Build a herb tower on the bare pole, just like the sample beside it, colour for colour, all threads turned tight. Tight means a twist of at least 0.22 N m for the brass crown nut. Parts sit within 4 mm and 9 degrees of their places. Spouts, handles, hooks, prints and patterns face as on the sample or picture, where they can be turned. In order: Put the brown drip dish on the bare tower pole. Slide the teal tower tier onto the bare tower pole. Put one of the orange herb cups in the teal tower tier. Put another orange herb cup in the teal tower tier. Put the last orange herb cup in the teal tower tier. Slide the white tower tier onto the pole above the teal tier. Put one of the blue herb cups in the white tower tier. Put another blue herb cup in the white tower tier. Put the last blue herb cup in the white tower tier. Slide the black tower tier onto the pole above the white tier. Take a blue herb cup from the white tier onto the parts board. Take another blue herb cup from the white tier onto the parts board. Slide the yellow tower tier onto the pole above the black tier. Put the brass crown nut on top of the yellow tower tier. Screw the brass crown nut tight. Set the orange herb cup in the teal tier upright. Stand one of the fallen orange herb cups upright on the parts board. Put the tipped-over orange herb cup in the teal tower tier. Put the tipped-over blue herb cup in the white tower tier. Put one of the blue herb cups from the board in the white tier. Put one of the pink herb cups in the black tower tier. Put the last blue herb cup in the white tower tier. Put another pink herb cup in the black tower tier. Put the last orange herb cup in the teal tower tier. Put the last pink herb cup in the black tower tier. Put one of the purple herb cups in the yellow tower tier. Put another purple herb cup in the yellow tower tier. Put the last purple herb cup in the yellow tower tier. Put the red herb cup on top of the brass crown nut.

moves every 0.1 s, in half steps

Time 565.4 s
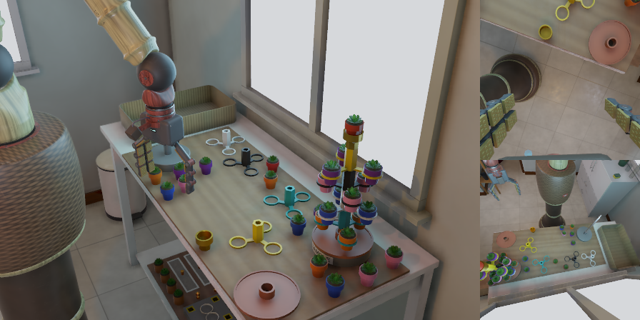C530 R455663509500600500579500439132e388518537

R497496499
B500498500
B499494500
R497498499 B497488500
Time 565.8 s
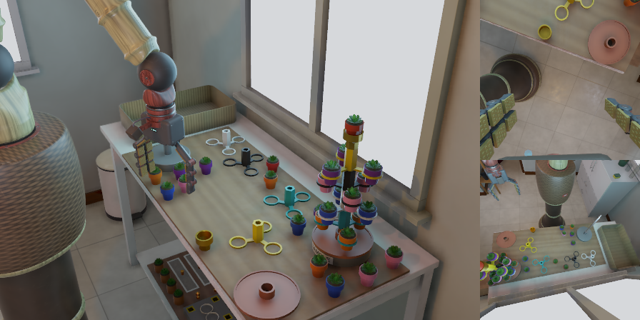C530 R456662508500600500579500439132e389518536

B496482500
B495475500
B494470500
B493465500
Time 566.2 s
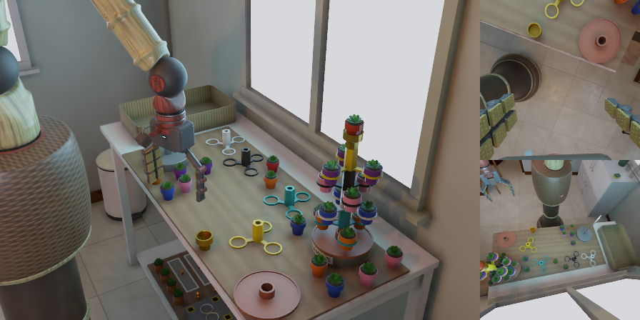C530 R463663500500600500579500439132e395518529

B492461500
B492456500
B491454500
B491452500
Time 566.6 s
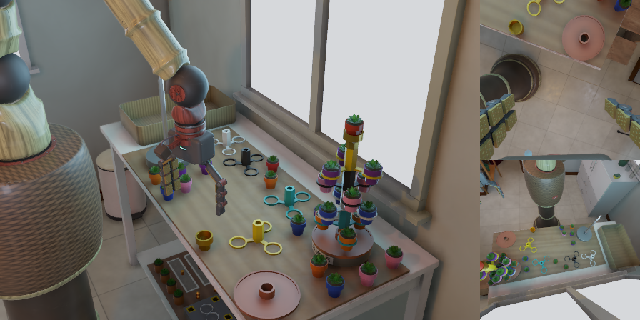C530 R475663486500600500579500439132e407518516

B490451500
B490450500
B490450500
B491451500
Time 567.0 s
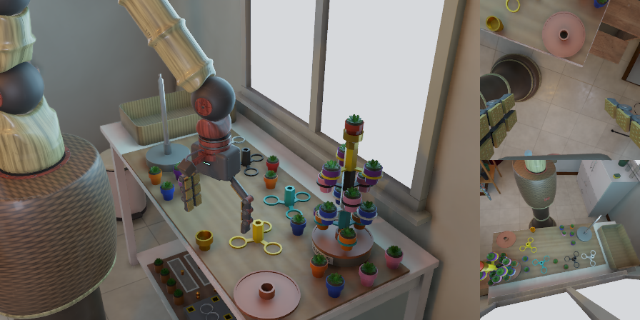C530 R488663471500600500579500439132e420518500

B491454500
B492457500
B492461500
B493465500
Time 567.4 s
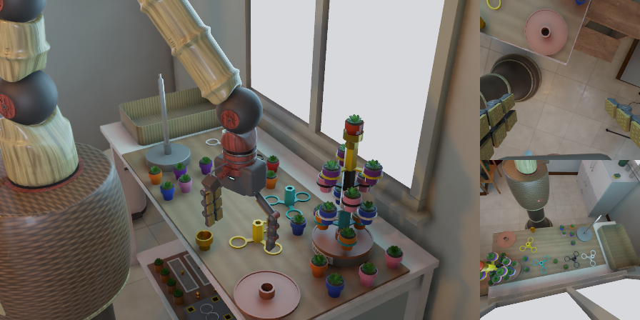C530 R500663458500600500579500439132e432518487

B494470500
B495475500
B496481500
B497488500
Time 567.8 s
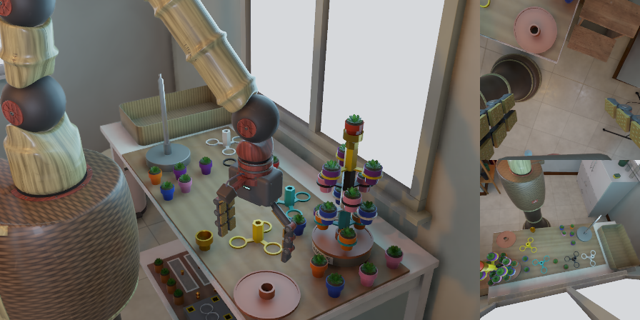C530 R506663450500600500579500439132e439517479

hold
hold
hold
hold
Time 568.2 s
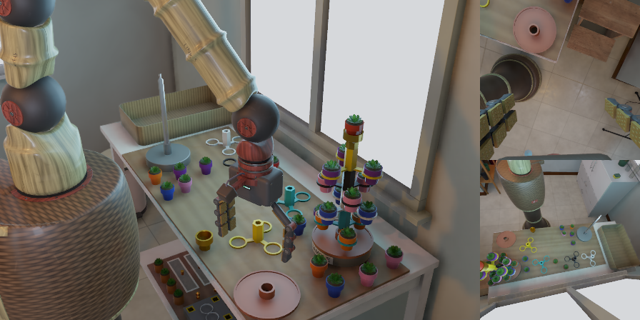C530 R506662450500600500579500439132e439517478

hold
hold
hold
hold
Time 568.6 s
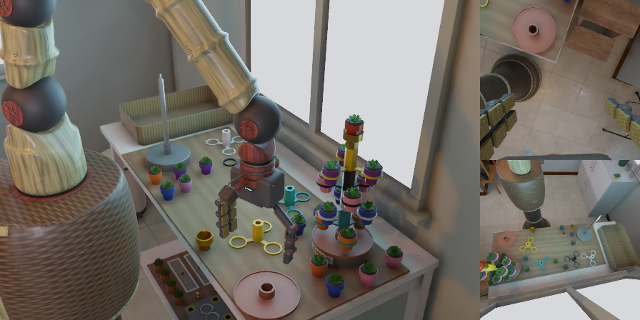C530 R507663450500600500579500439132e440518477

hold
R496498500
R497506499e505512497
R497516499e505522497
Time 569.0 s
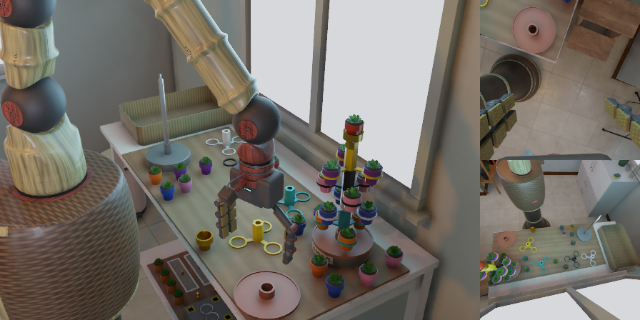C530 R506664450500600500579500439132e440518477

R497528499e504534498
R497538499e504542498
R496548500e507550496
R496550500e507550496
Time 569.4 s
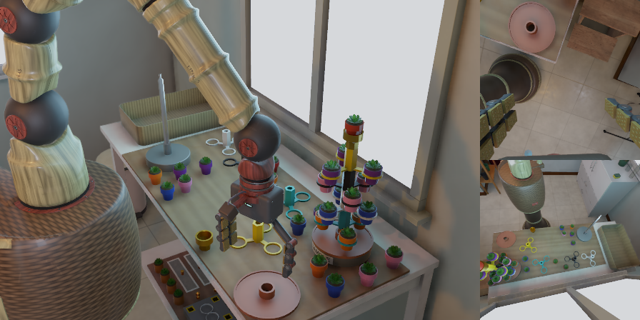C530 R506673450500600500579500439132e440526477

R497548499e507550496
R497542499e505548497
R497538499e502544499
R498536501e502544499
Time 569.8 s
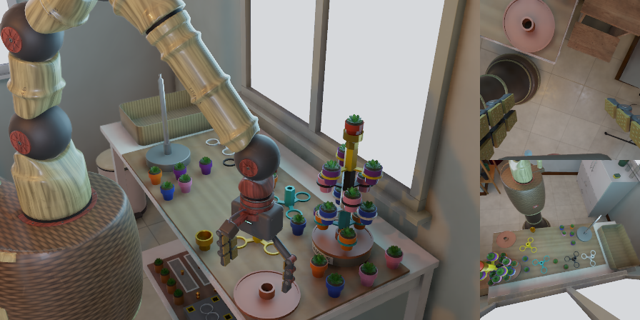C530 R506682450500600500579500439132e441535477

R496540502e504546498
R496540500e504546498
R497540499e504546498
R497538499e504544498
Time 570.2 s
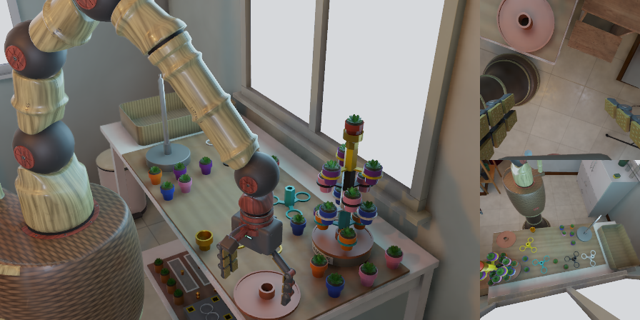C530 R506691450500600500579500439132e441544477

R497536499e504542498
R497536499e504542498
R497536499e502542499
R496540502e504544498
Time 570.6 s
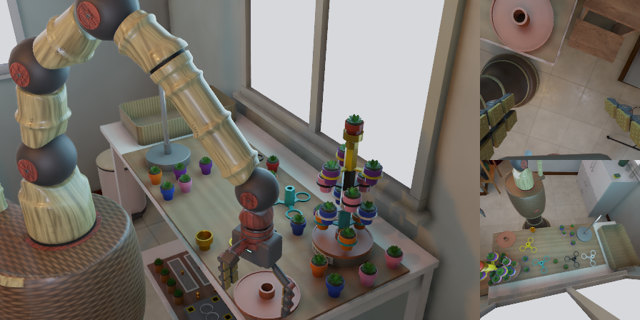C530 R506699450500600500579500439132e441553477

R496538502e504542498
R497534499e504540498
R497532499e502540499
R497534499e502542499
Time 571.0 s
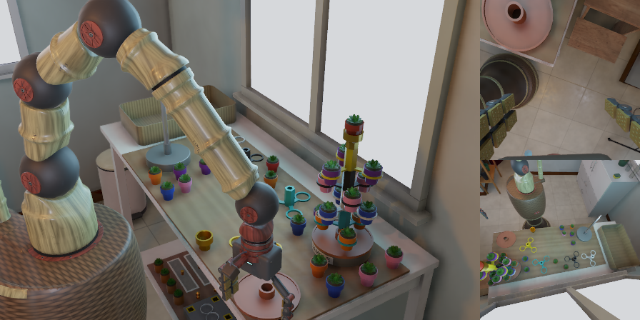C530 R506707450500600500579500439132e441560477

R496534500e502542499
R497526499e500538500
R497516499e498528501
hold
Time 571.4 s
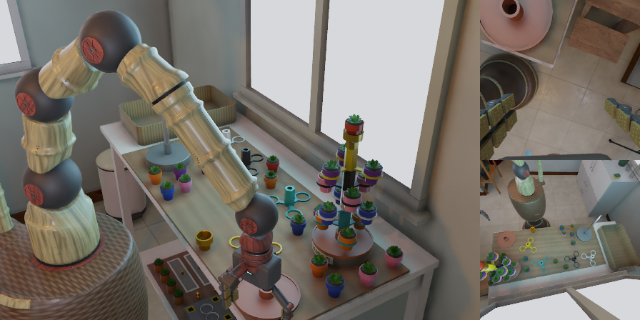C530 R506713450500600500579500439132e440567477

hold
hold
hold
hold
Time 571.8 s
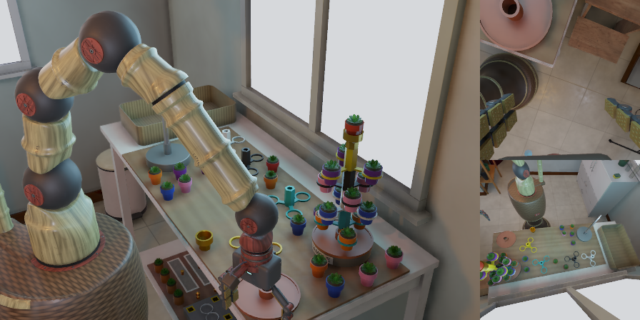C530 R506712450500600500579500439132e440568477

R499500512504498498500
R502502526508496494500
R506506553514494488500
R508508576522492482500
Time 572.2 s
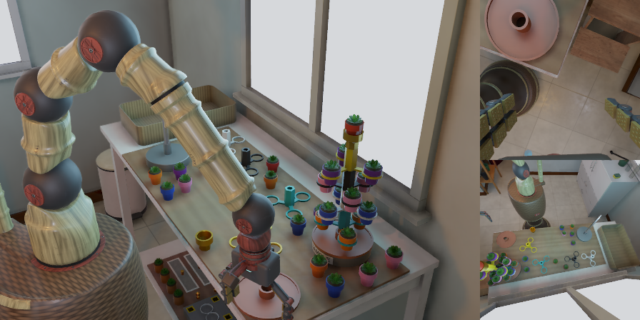C530 R507713455504600505581500441132e439568478

R511510599530488479500
R513512612535486476460
R516514619538486477460
R515516617538486477460
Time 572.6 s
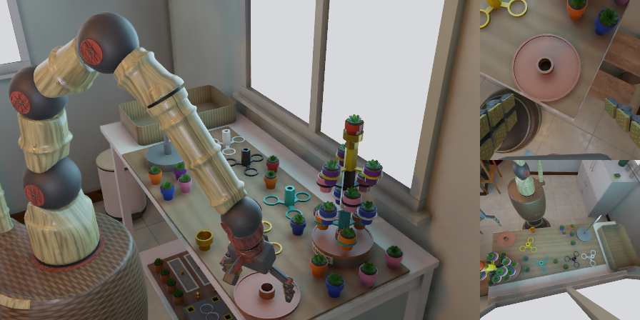C530 R510716477516595527586500448132e438569480

R515520604533490481500
R511526586524492486460
R506526562514496493460
R502520537507498496460
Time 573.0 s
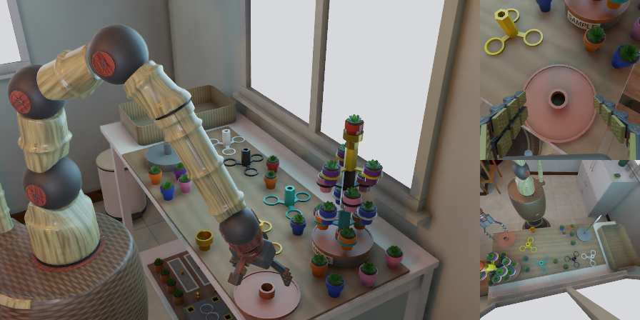C530 R513722496522587543588501453100e441575482

R499510516504500498460
R497502504501500497466
hold
hold
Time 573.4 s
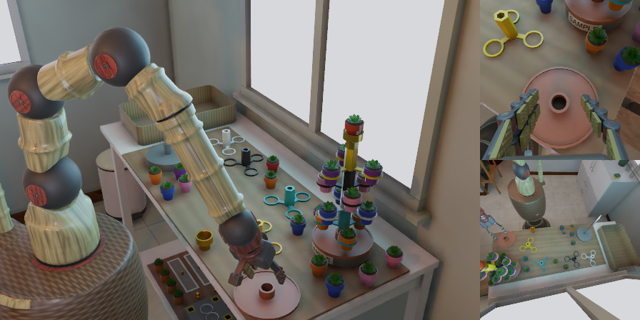C530 R513724497523587544589500453063e442576483

hold
hold
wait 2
R496494500
hold
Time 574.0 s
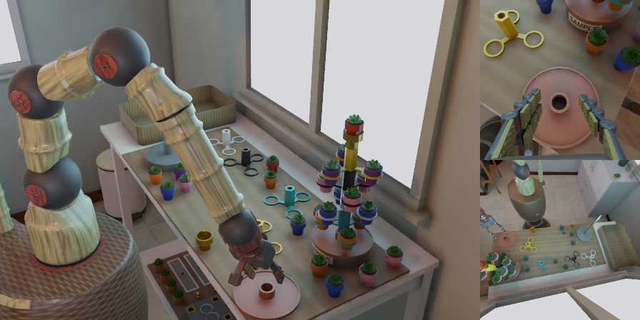C530 R513723497523587544589500453062e442576483

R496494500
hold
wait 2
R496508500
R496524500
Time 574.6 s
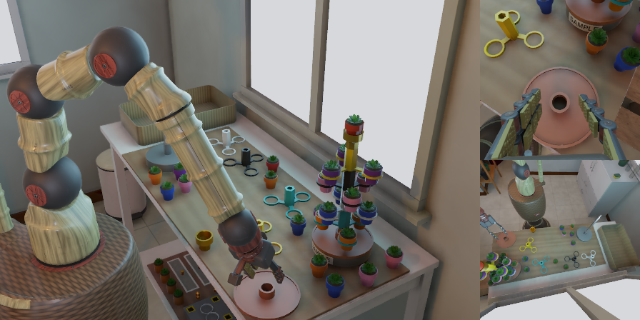C530 R513724497523587544589500454062e442577483

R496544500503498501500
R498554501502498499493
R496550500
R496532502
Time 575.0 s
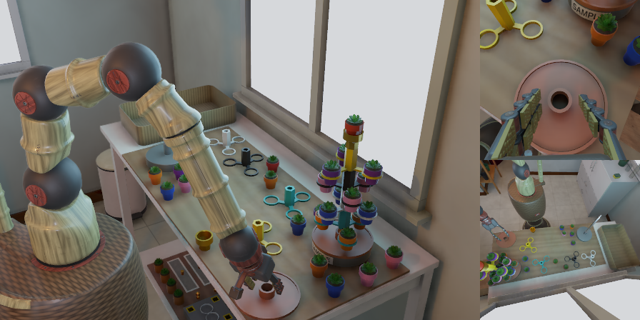C530 R513734497522586545589501455062e447584481

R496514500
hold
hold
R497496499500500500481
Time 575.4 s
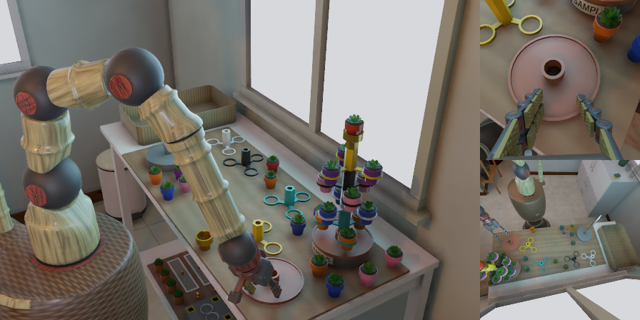C530 R512736497523586545589500454055e448585480

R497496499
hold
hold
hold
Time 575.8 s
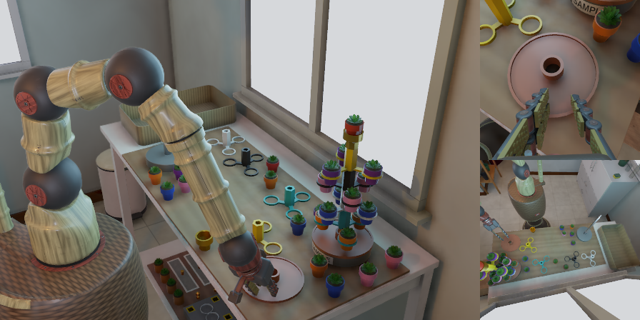C530 R512736497523586545589500454036e448585480

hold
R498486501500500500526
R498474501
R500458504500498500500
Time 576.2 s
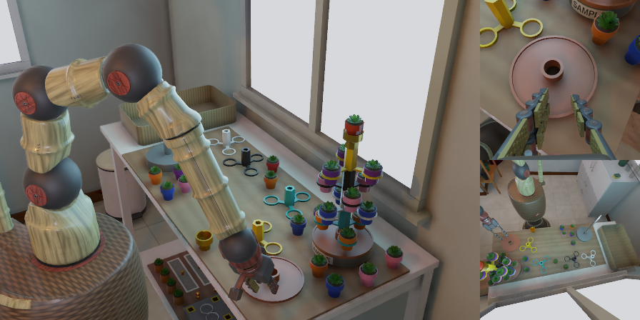C530 R512733497523586545589500455036e447584481

R500450513500496500500
R507450528500492500500
R510460544500488500500
R514472551500488500500
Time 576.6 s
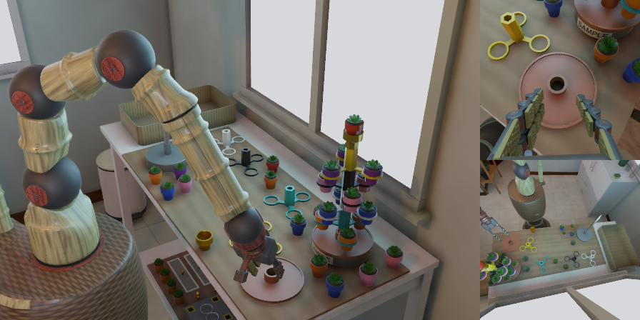C530 R514725504520587546592500460058e444578485

R511482550500490500500
R510490539500494500500
R506496530
R501500515
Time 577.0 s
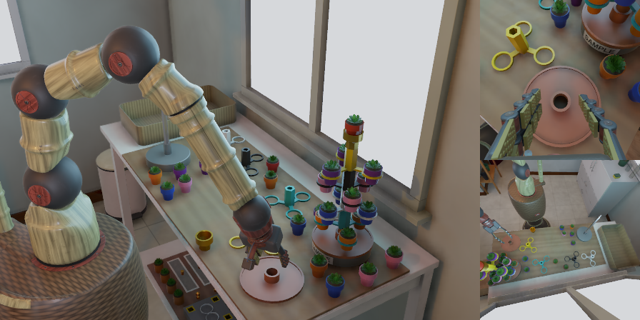C530 R517724512518587546593500464062e445578489

R498498505
hold
hold
hold
R497508499
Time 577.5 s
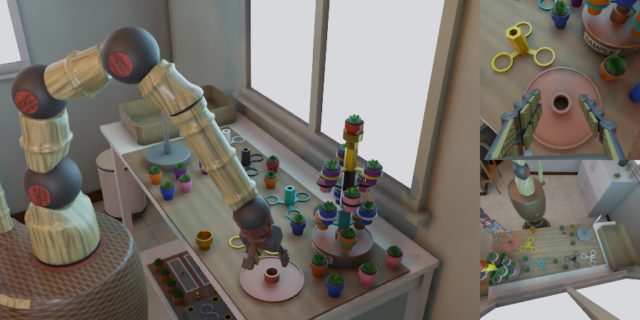C530 R516724512518587546593500463062e445578489

R497522499
R499542498
R499552498500498500493
R497548499e532534493
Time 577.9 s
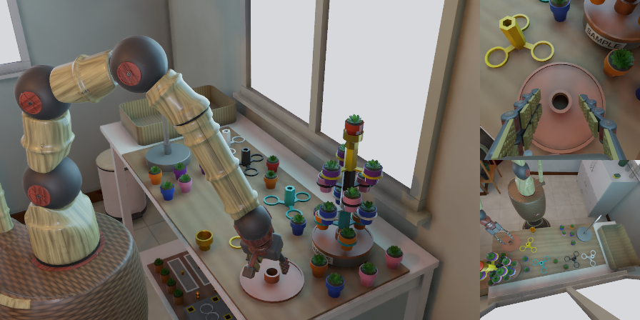C530 R517732512517587547593501464062e450583488

R497530499499500498500e521524497
R497512499e511512499
Re504506500
hold
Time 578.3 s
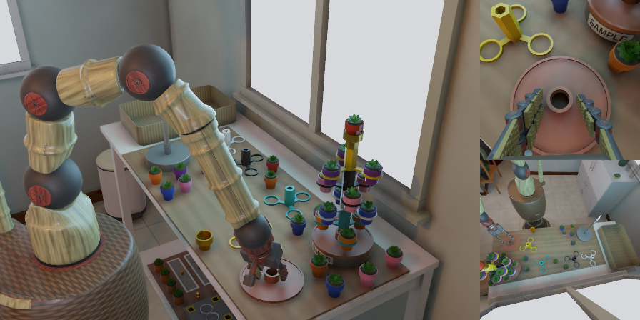C530 R517736512518587546593500464055e452586488

R497496499500500500481
hold
hold
hold
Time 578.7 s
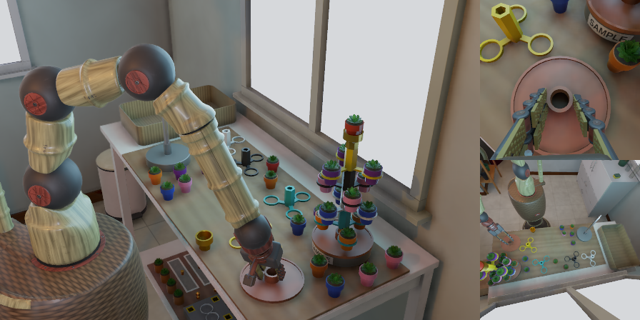C530 R517736511518587546593500464041e452586488

hold
hold
R497498499500500500493
R497498499500500500504
hold
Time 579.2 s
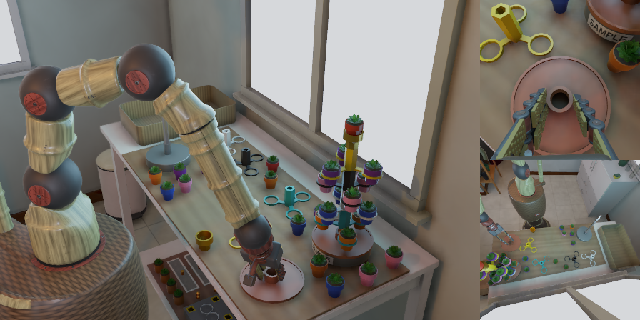C530 R517736511518587546593500464041e452586488

hold
hold
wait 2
R496484502
R497468504
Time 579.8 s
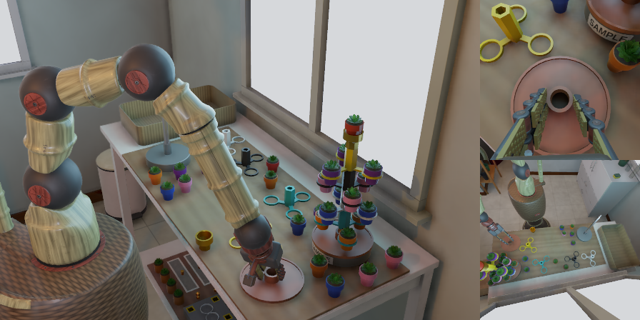C530 R517736511518587546593500464041e452586488

R495440513499502498500
R488418526498502501500
R481402552496504502500
R474402575495504503500
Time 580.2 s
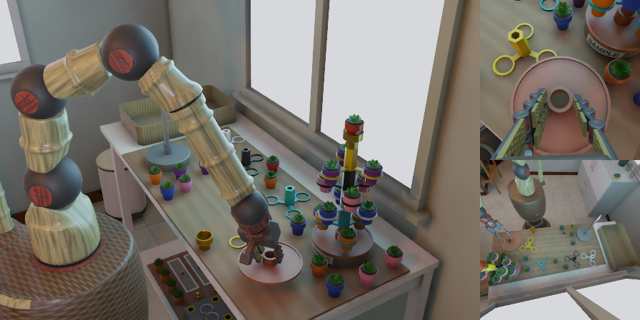C530 R515722517519588545593500462041e443575493

R468412594493504504500
R466422604493504504500
R464432609494506505500
R463438612495506504500
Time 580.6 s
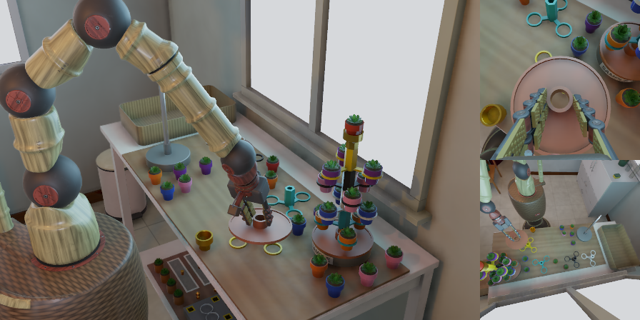C530 R508706537518591538591499458041e429563503

R462444612497504504500
R459446616496504502500
R459448616496504502500
R458450619
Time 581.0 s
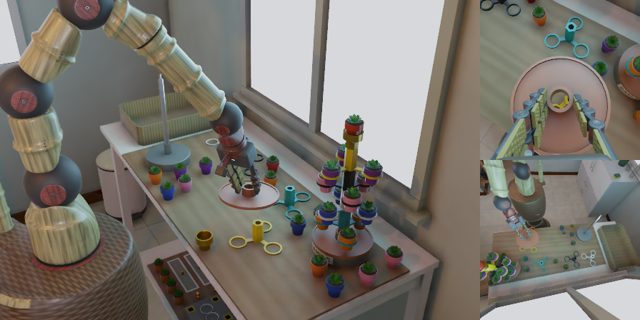C530 R500696561518592534589499455041e420557511

R458454619499500503500
R458456619499502503500
R458458619
R456460620
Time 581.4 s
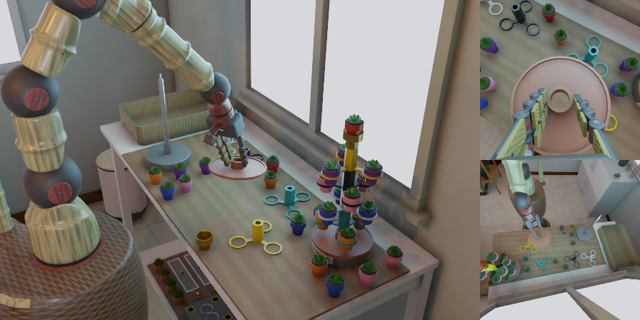C530 R492687585518593531588499453041e416554518

R455460618
R454460619503500501500
R453458617
R449454614503502501500
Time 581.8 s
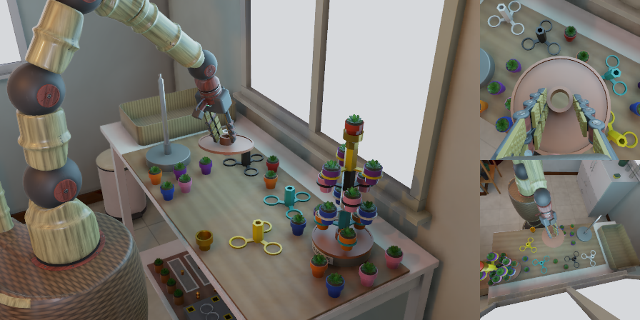C530 R482680609518593532588499453041e413553525

R446448609504502500500
R442444604504502500500
R437438598504502500500
R433432591506504499500
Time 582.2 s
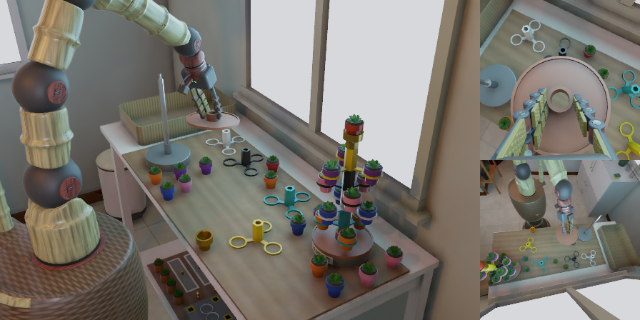C530 R472671628519593532587499451041e409553531

R430426584505504497500
R426424576505504497500
R423418569505506497500
R420416564508506498500
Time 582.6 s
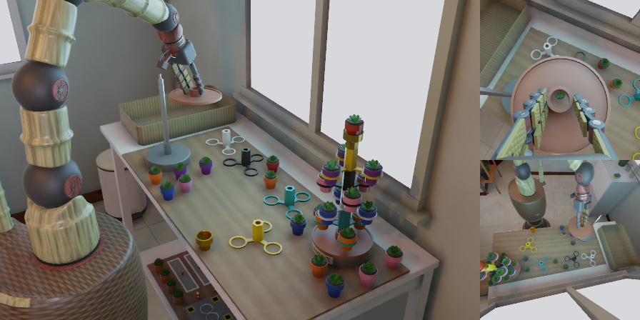C530 R455655647522591534585499448041e403552533

R418416560508506498500
R416420561507506496500
R415434566507508496500
R415454571507508496500
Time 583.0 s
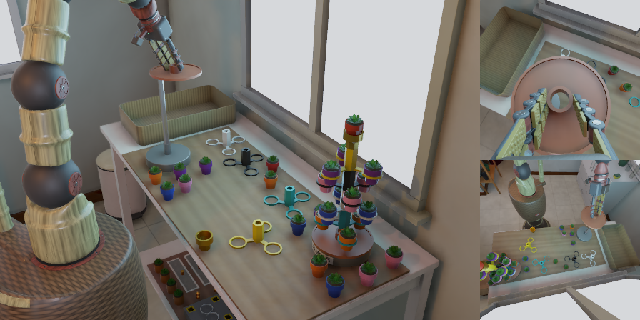C530 R438640661527589537582499443041e397552536

R425488566507506496500
R442512555507504496500
R467524536
R485520519
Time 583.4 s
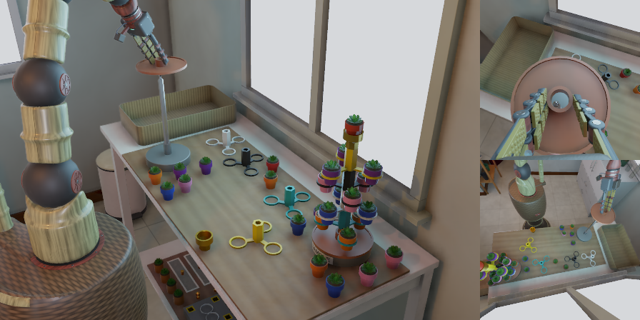C530 R426640672530587539580499440041e394555544

R495510504503500501500
hold
hold
hold
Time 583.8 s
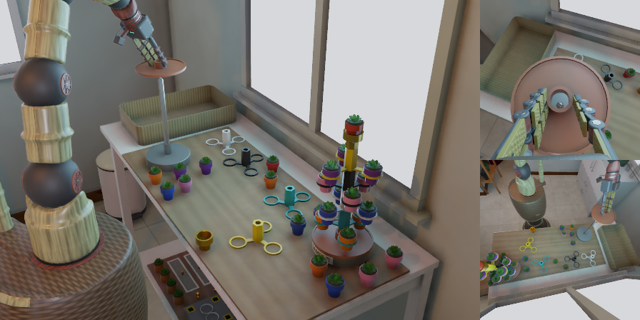C530 R424643674530587540580500440041e394555545

hold
hold
R504496494
R505494493
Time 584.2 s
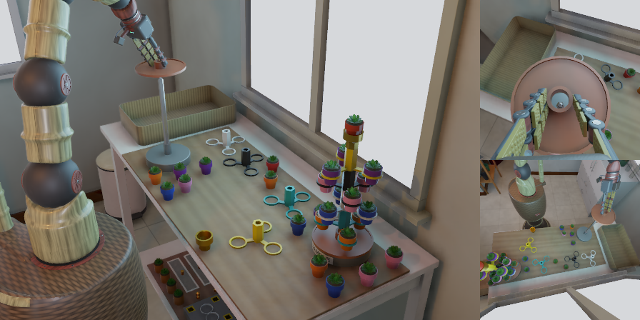C530 R424643674530587540580500440041e394555545

R504494494
hold
hold
R496506495
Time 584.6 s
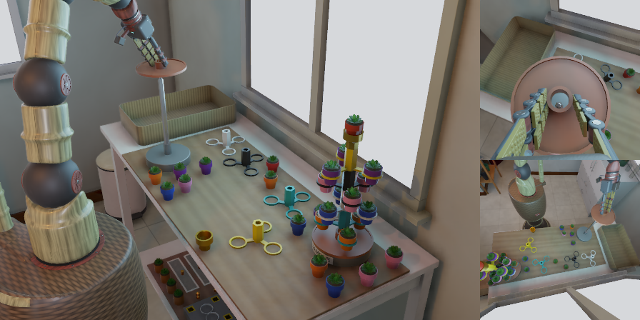C530 R425643674530587540580500440041e394555545

R493518495
R492532493
R495538494
R497546495
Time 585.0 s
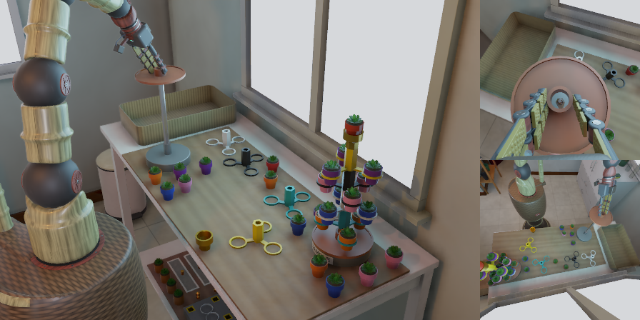C530 R424651673530587540580500440041e394556546

R500554496
R500572496
R500592496
R500602496
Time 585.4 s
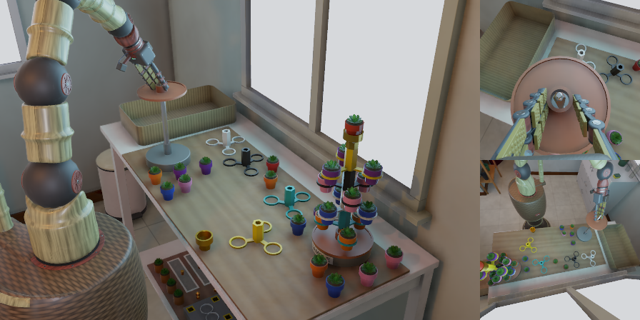C530 R424667673530587540580500440041e394559551

R500606496
R500606496
R499606494
R499606494
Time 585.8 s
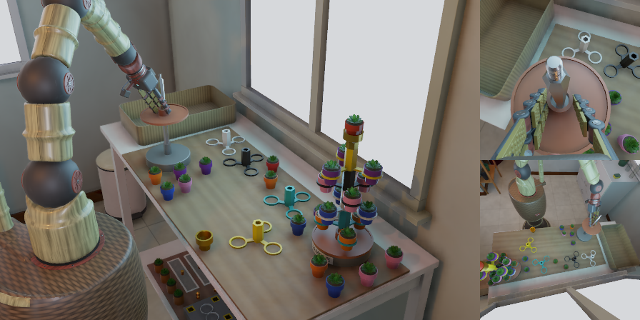C530 R424690673530587540580500440041e395567560

R499604494
R500600496
R499586498
R500564496
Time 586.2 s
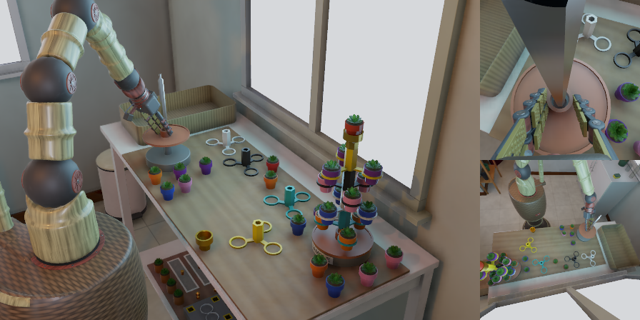C530 R424710673530587540580500440041e396577569

R500536496
R500512496
hold
hold
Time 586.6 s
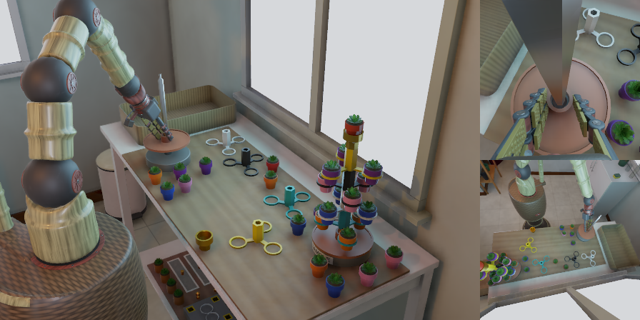C530 R423714673530587540580500440041e396580571

R501496497
hold
R501500497
R499504498
